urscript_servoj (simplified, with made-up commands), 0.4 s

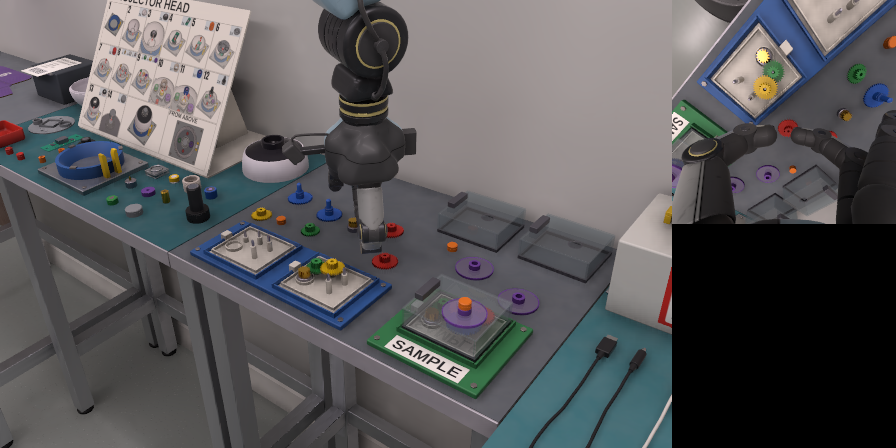R joints 55 45 4 113 -2 21 -72, 440 -459 857, 4 2 -100, 93 37 4, 16, tips 0 -21 158, 30 124 157, 0 18 160, -30 124 157. Torso joints 582. Camera -315 -661 1348, 81 26 -52, 28 -96 -5
servoj([0.9610, 0.7847, 0.0757, 1.9794, -0.0333, 0.3698, -1.2541])
rq_move(228)
set_thumb([0.000, -0.021, 0.158])
set_index([0.030, 0.124, 0.157])
set_middle([0.000, 0.018, 0.160])
set_ring([-0.030, 0.124, 0.157])
set_torso([0.582])

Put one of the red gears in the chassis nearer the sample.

servoj([1.0215, 0.8331, 0.1594, 1.8878, -0.1611, 0.4412, -1.5025])
set_index([0.030, 0.124, 0.156])
set_middle([0.000, 0.019, 0.160])
set_ring([-0.030, 0.125, 0.157])
